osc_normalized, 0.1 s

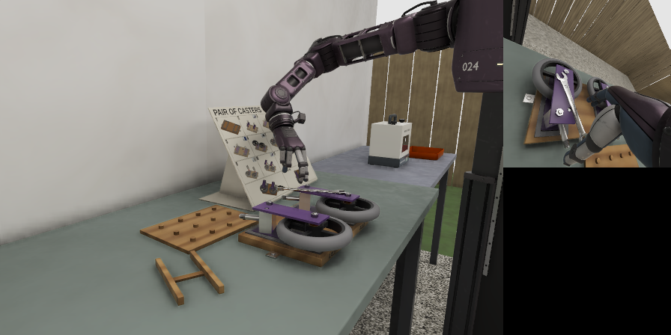R 384 -275 113, 1 0 -100, 8 100 0, 81, tips 12 -10 103, 20 89 104, 5 90 105, -8 34 55, -18 32 50. Base. Camera 836 448 307, -41 -89 -21, -91 42 1

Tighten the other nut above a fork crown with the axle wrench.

[0.014, -0.001, -0.006, 0.000, 0.000, -0.056, -0.43, 0.000, 0.000, 0.000, 0.000, 0.000, 0.000, 0.000, 0.000, 0.000, 0.000, 0.000, 0.000, 0.000, 0.000, 0.000, 0.000, 0.000, 0.000]
